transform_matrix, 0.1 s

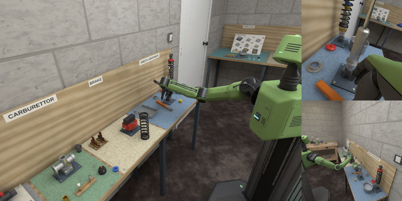R 444 -660 95, 20 -21 -96, -73 -69 0, 48, tips 15 15 124, 21 78 125, 4 79 125, -12 79 122. Base. Camera 710 594 768, -10 -87 -48, -99 14 -3
matrix: 0.656 -0.727 0.203 0.444 -0.695 -0.686 -0.215 -0.660 0.295 0.000 -0.955 0.095; gripper: 0.048; thumb: 0.015 0.015 0.124; index: 0.021 0.078 0.125; middle: 0.004 0.079 0.125; ring: -0.012 0.079 0.122
base: 0.000 0.000 0.000

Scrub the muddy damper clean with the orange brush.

matrix: 0.675 -0.712 0.191 0.445 -0.686 -0.702 -0.191 -0.660 0.270 -0.002 -0.963 0.078; thumb: 0.015 0.015 0.125
